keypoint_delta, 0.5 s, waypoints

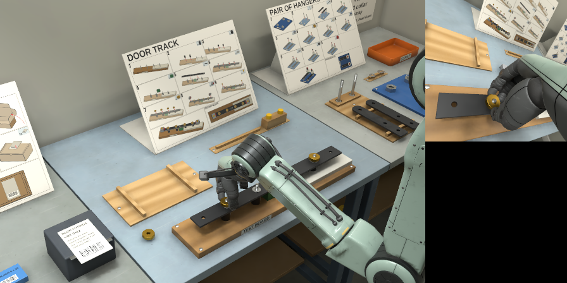R 70 882 1012, -1 100 1, -11 -1 99, 15, tips 11 43 146, 33 78 150, 9 75 150, -13 52 67. Base. Camera 1812, 2 57 82, 100 -4 0

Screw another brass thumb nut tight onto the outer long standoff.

R493503494493499512514500484t512529488i496480493m499481492r500500500
